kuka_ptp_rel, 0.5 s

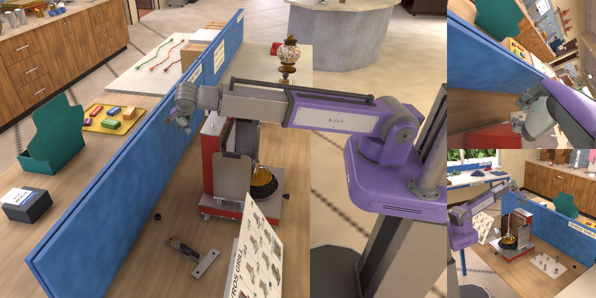R joints -14 99 182 -39 -87 48, 743 56 410, -18 -21 -96, 75 -66 0, 23, tips 15 28 122, 24 66 123, 6 67 123, -8 31 78, -18 32 70. Torso joints 707. Base. Camera 383 960 1021, 19 -79 -59, -97 -22 -1

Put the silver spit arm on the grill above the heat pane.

PTP_REL {A1 -3.56, A2 -0.54, A3 30.0, A4 -1.55, A5 -7.82, A6 9.55}
GRIP(23.7)
